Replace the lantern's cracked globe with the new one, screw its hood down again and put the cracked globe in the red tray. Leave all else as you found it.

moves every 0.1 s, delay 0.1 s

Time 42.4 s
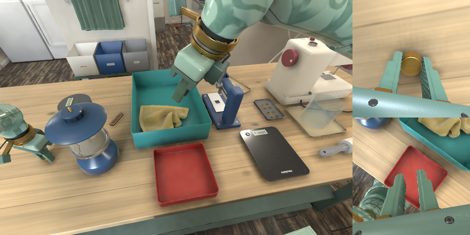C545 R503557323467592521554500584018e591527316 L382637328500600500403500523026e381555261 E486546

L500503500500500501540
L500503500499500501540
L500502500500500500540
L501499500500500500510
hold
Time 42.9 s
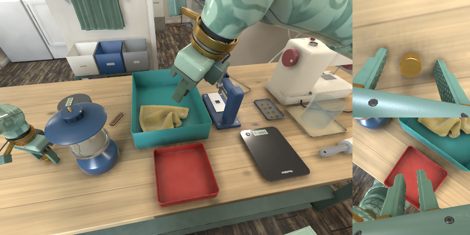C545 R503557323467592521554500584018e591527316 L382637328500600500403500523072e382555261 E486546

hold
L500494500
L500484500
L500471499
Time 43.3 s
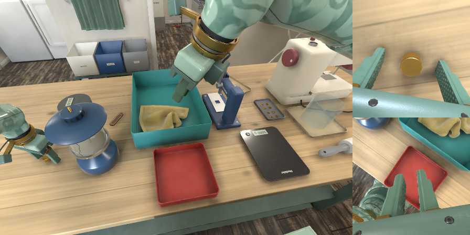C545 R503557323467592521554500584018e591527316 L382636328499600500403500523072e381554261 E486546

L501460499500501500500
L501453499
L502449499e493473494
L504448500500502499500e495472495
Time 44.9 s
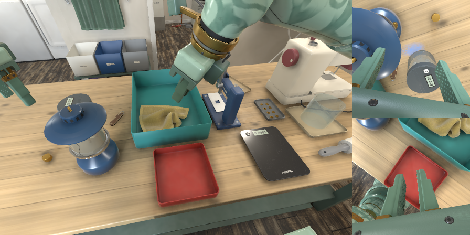C545 R503557323467592521554500584018e591527316 L410565329499600500409499541072e385518263 E486546

L546504501500505499500
L538503501500504499500
L526502501500503499500
L515501500500502500500
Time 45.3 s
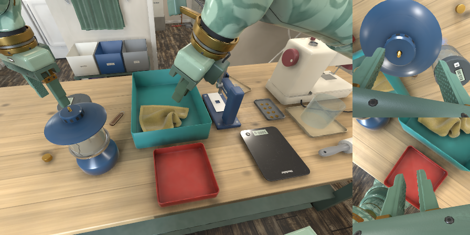C545 R503557323467592521554500584018e591527316 L428567330499600500412500547072e391517269 E486546

hold
hold
hold
hold
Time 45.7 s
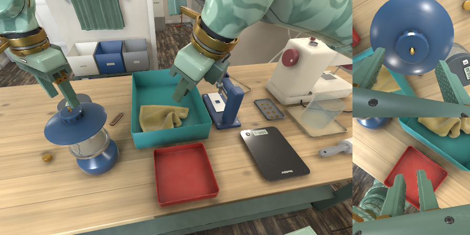C545 R503557323467592521554500584018e591527316 L431567330499600500412499548072e391517270 E486546

hold
L500500500
L499500500
hold
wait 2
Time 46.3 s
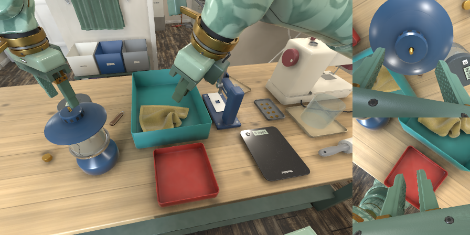C545 R503557323467592521554500584018e591527316 L430567330499600500412500548072e391517270 E486546

L500507499
L500515499
L500521499
L500522499500500499500
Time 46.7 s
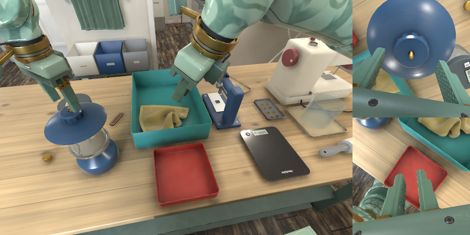C545 R503557323467592521554500584018e591527316 L430574330499600500412500548072e390520270 E486546

L500518499
L500512499
L500506499
hold
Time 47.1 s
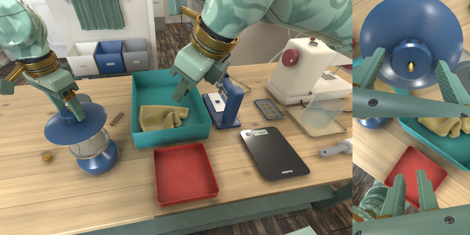C545 R503557323467592521554500584018e591527316 L430579330500600500412500548072e389524270 E486546

hold
hold
L500500500500500500460
L500500500500500500460
L500500499500500500460
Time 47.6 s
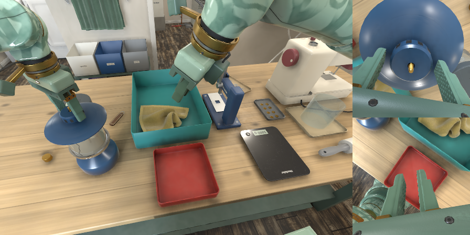C545 R503557323467592521554500584018e591527316 L430579330500600500412500548054e389524270 E486546

L500500499500500500490
L500495499500500500490
L500487499500500500490
L501477500
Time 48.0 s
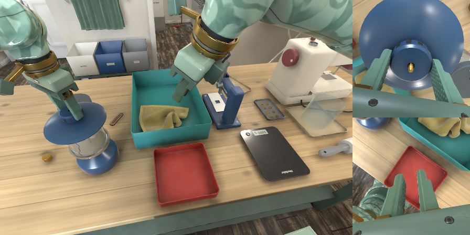C545 R503557323467592521554500584018e591527316 L430576329500600499412501548054e390522270 E486546

L501470500
L501469499
L500475499
L500485499
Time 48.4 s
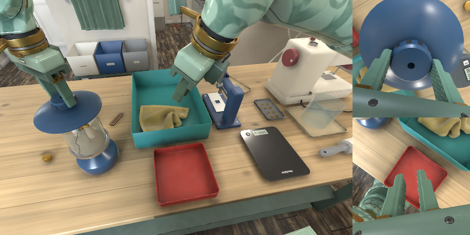C545 R503557323467592521554500584018e591527316 L430564330500600500412501548054e391516269 E486546

L500493500
L500498500
hold
hold
L500499499
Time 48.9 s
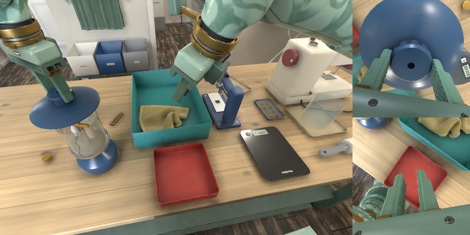C545 R503557323467592521554500584018e591527316 L430564330500600500412500548054e392515269 E486546

L499497498500501500500
L496489495500502500500
L491482490500506500500
L478484480500517500500
L467491469500527500500
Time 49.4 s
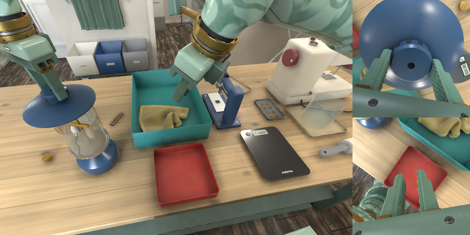C545 R503557323467592521554500584018e590527316 L425558325500600500419500559054e387514264 E486546

L460496463500533500500
L458500462500536500500
L459508463500539501500
R499500500 L462517465499540501500
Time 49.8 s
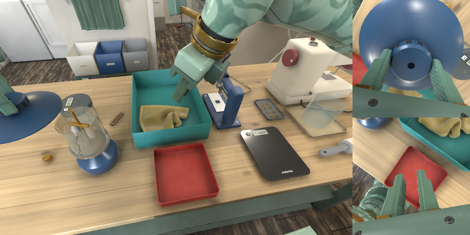C545 R503557323467592521554500584018e591527316 L408559309500600501461500592054e374521248 E486546

R491501502 L468530471499540500500
R481503505500499500500 L475542478500538500500
R469505509 L483550485500534501500
R460506511500499500500 L490553490500530501500
